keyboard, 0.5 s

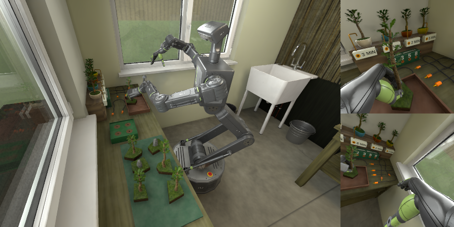R -94 414 1311, 0 100 -1, -91 0 41, 96, tips 15 -12 123, 21 106 124, 4 106 125, -13 107 122, -28 104 102. L -303 633 1122, -28 84 46, 95 17 28, 8, tips 15 -33 124, 23 -57 125, 5 -55 125, -10 -43 56, -22 -42 51. Base. Camera 707, 2 58 82, 100 -3 0

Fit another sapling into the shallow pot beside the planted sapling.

L> d7 r9 s25 z19 thumb 0 7 0 index 0 -10 0 middle 0 -12 0 ring 0 2 4 little 0 1 4
